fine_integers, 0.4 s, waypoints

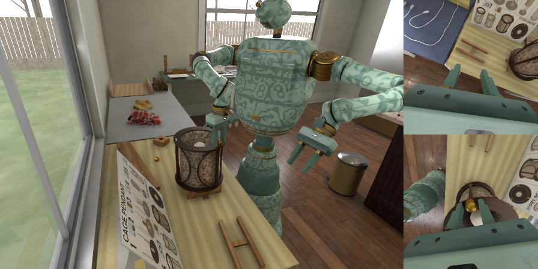R 511 38 271, 0 -1 -100, 100 -10 0, 35. L 484 337 283, 59 -22 -78, -35 -94 0, 47. Base. Camera 1152 499 698, -68 -58 -45, -66 75 2
51144,3844,27139,23206,21089,-30,3486,48422,33692,28339,28154,-5050,9894,4659,0,0,0

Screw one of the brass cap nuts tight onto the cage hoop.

51148,3797,27137,11592,29152,34,3486,48416,33688,28341,28154,-5051,9894,4659,-36,-21,-6
